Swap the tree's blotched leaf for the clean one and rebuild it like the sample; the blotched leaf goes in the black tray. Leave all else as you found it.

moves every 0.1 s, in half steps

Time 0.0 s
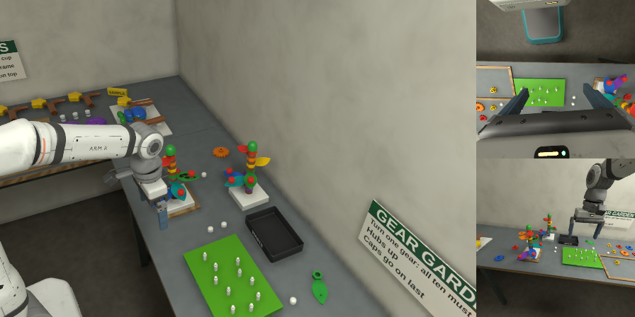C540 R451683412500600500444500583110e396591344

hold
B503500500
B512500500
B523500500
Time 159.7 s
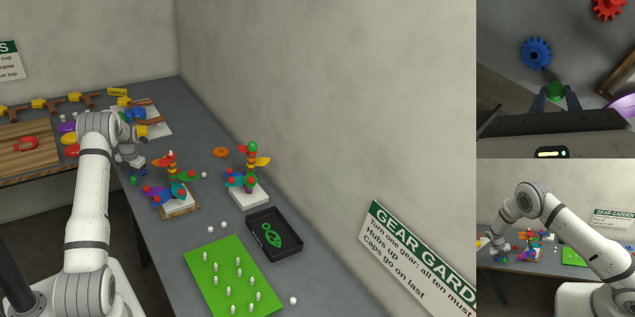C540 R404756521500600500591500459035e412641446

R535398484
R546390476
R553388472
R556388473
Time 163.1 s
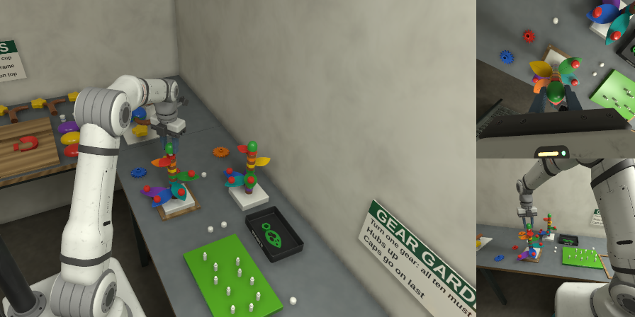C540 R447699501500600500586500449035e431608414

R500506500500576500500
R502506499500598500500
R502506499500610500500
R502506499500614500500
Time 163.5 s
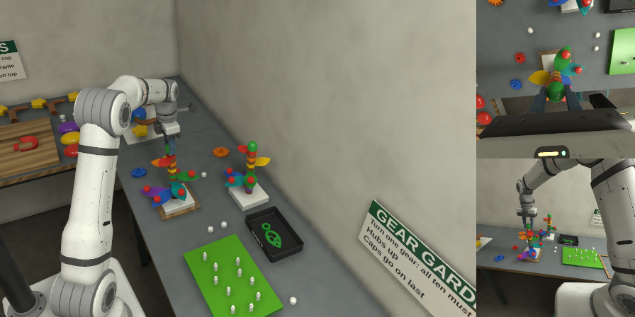C540 R447699501500600500537500407035e431607414

R502506499500614500500
R502506499500614500500
R502506499500612500500
R502506499500612500500
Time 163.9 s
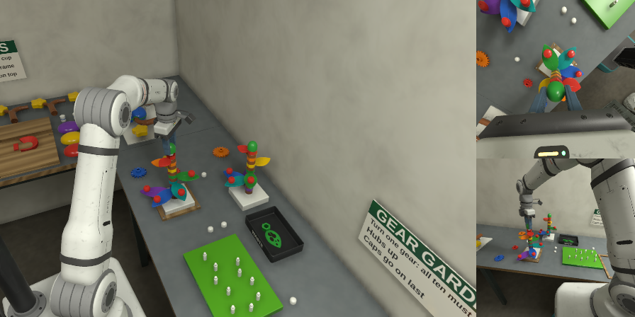C540 R447699501500600500461500408035e431607414

R502506499500614500500
R499506498500614500500
R499506498500614500500
R499506498500612500500
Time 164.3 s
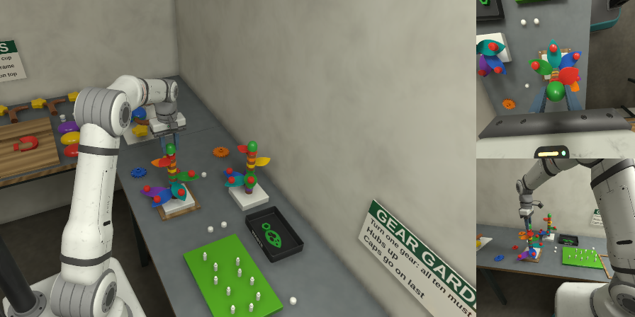C540 R447700501500600500408500462035e431607414

R501506497501612502500
R501506497501614502500
R499506498501614502500
R499506498500614500500
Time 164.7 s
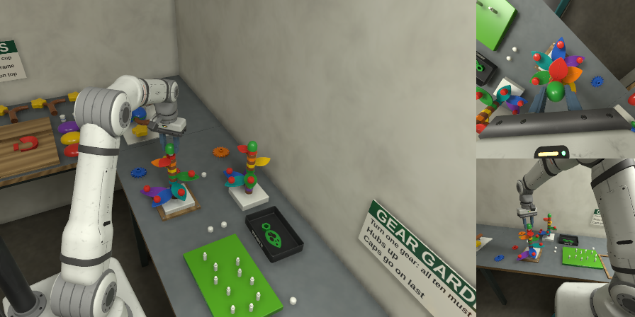C540 R448700501500600500407500538035e431607414

R499506498500612500500
R499506498501612502500
R499506498501614502500
R499506498501614502500
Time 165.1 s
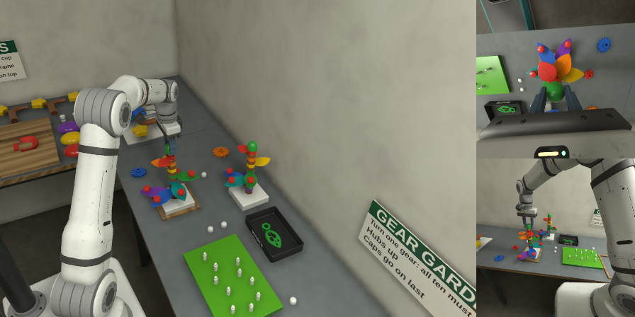C540 R448700501500600500460500592035e431607414

R500506500501614502500
R500506500501612502500
R500504500501612502500
R499504498501614502500
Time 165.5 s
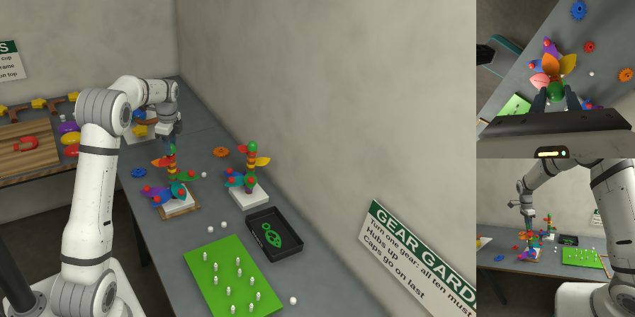C540 R448700501500600499536501593035e431608415

R499504498503614501500
R499504498502614499500
R500504500500612500500
R500504500500608500500
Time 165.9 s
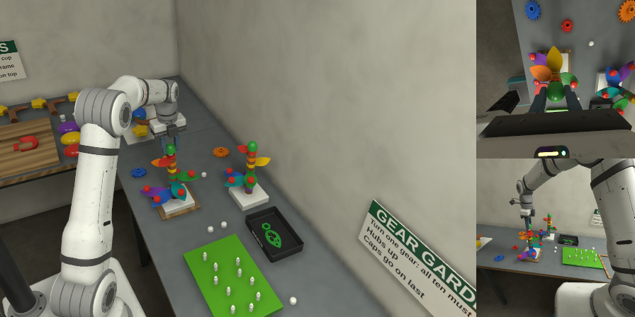C540 R448700501500600500591500542035e431608415

R500504500500588500500
R498504501502562499500
R500504500502532499500
R500504500500512500500
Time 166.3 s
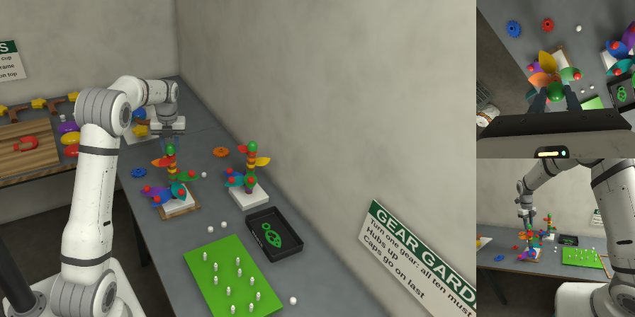C540 R448700501500600500600500506035e431608414

hold
hold
R500500500
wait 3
R500500500500500500510
R500500500500500500509
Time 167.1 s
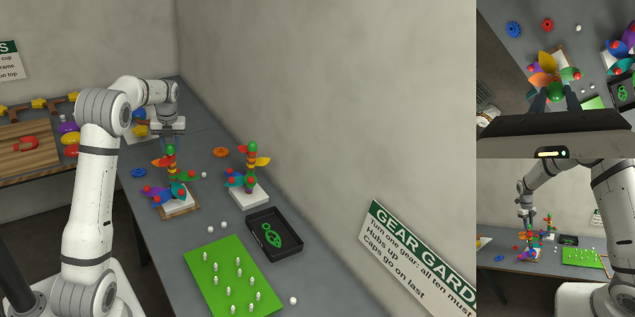C540 R448700501500600500600500506039e431608414

hold
hold
R500500500500498500500
R500500500500478500500
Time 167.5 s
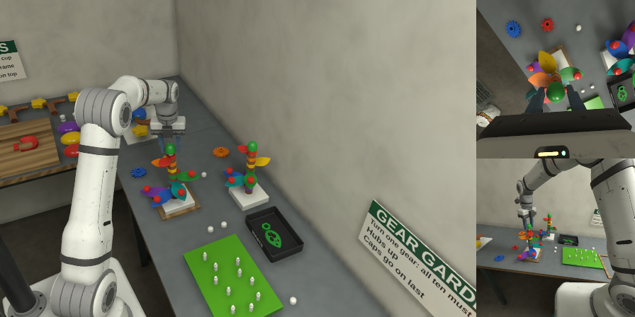C540 R448700501500600500600500507044e431608414

R500502500500452500500
R500502500500422500500
R500502500500400500500
R500500500500388500500
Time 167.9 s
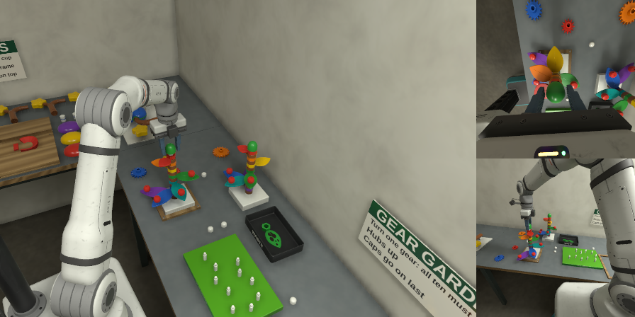C540 R448701501500600500580500560044e431608415

R499500498502386499500
R499500498502386499500
R499498498499386498500
R500500500499386498500
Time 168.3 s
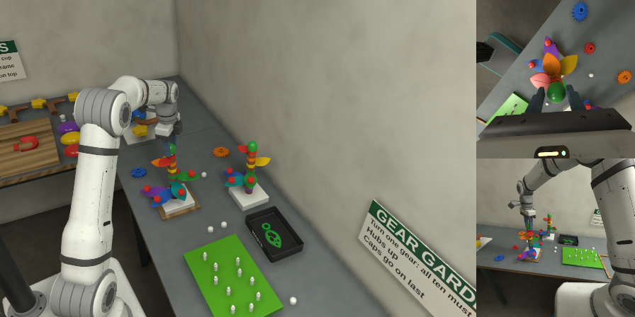C540 R447700500500600500513500599044e431607414

R500500500500386500500
R500500500500386500500
R500498500499386498500
R498500501499386498500
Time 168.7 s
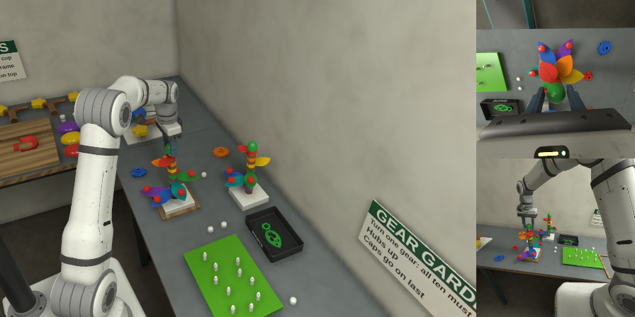C540 R447700501500600500439500579044e431608414

R500500500500386500500
R502500499500386500500
R502500499500386500500
R500500500499384498500
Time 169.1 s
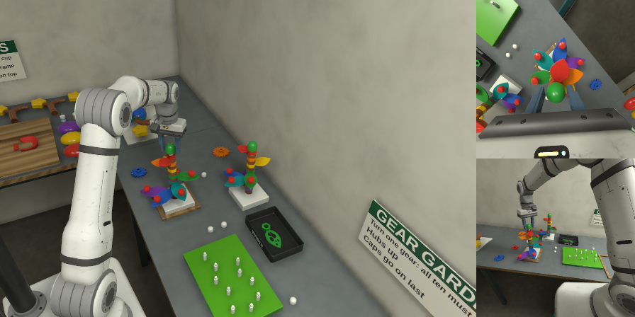C540 R448701501500600500401500512044e431608414

R498500501499384498500
R498500501499386498500
R500500500500386500500
R502498499500386500500
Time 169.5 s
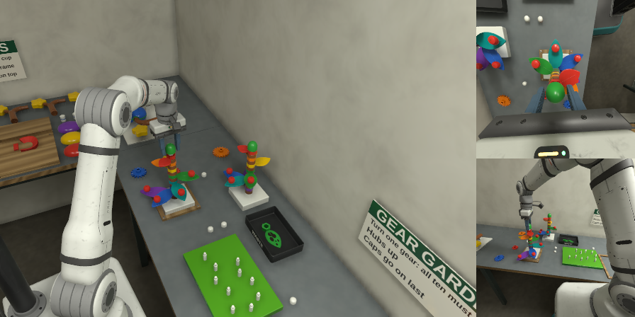C540 R447701501500600500422500437044e431608415

R502498499500388500500
R499498498500408500500
R497500499500434500500
R500500500500464500500
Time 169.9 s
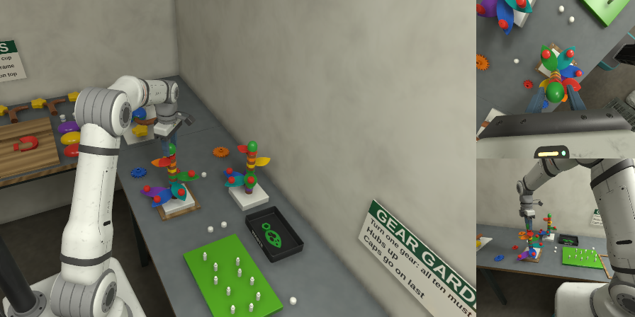C540 R447700500500600500470500405044e431608415

hold
hold
R500500500500500500460
R500500500500500500460
R500500500500500500460
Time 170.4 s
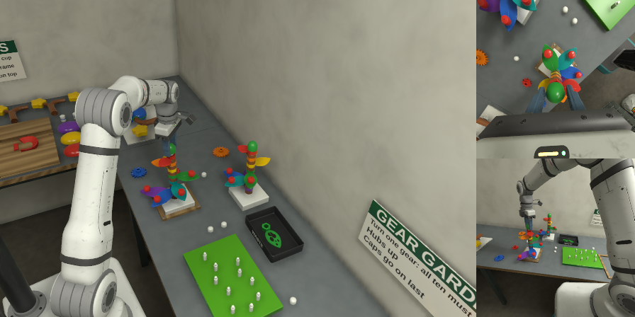C540 R448701501500600500472500404038e431608415

R500500500502500499460
R499500498500500500490
R499500498500500500490
R500500500500502500490
R499500498500518500500
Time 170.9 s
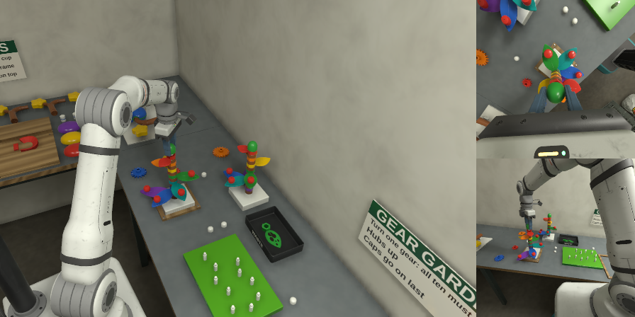C540 R448701501500600500472500404035e431608415

R499500498500540500500
R499500498500570500500
R500500500500596500500
R500500500500610500500
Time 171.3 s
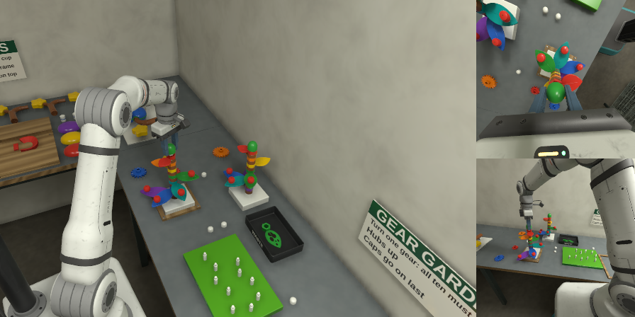C540 R447701501500600500434500425035e431608415

R500500500500614500500
R499500498500616500500
R499500498500616500500
R500500500500616500500
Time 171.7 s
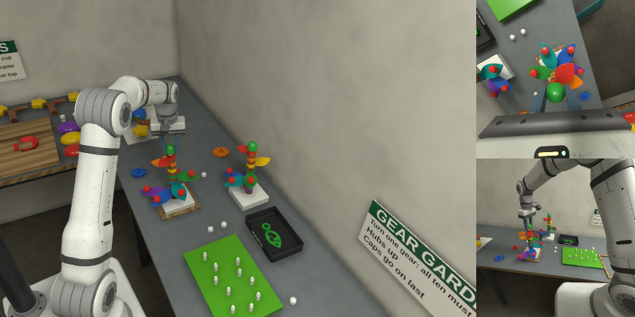C540 R447701501500600500401500485035e431608415

R500500500501616502500
R500500500501616502500
R499500498500616500500
R500500500500616500500
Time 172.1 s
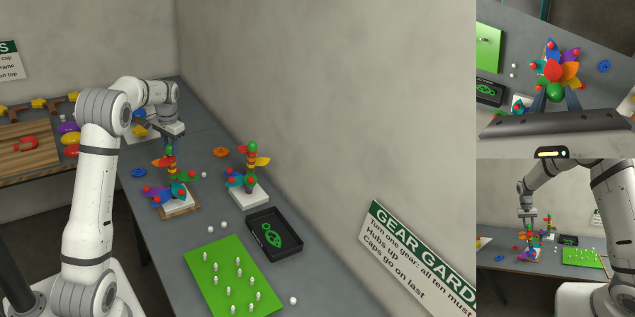C540 R447701501500600500427500569035e431608415

R500500500501616502500
R500500500501616502500
R500500500500616500500
R500500500500616500500
